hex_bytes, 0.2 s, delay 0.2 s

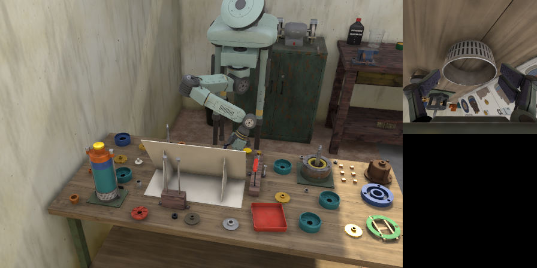R 124 1108 1509, -48 87 -15, 30 0 -95, 115. Base. Camera 1142, 0 53 85, 100 0 0

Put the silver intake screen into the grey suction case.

8018008048087FB8030AD800800800
